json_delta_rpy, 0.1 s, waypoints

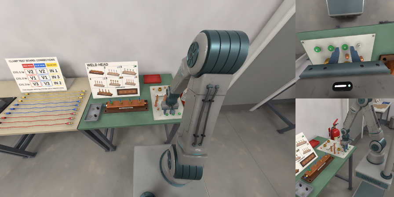R 396 -21 39, 0 0 -100, -3 100 0, 34. Base. Head -2 50. Camera 1 147 678, 65 -3 -76, -4 -100 0

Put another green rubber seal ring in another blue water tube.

{"arm": {"position": {"x": 0.6, "y": 0.7, "z": -3.9}, "rotation": {"roll": 0.1, "pitch": 0.3, "yaw": -0.1}}, "base": {"forward": -0.1, "left": 0.0, "turn_left": 0.0}, "head": {"pan": 0.1, "tilt": 0.0}}
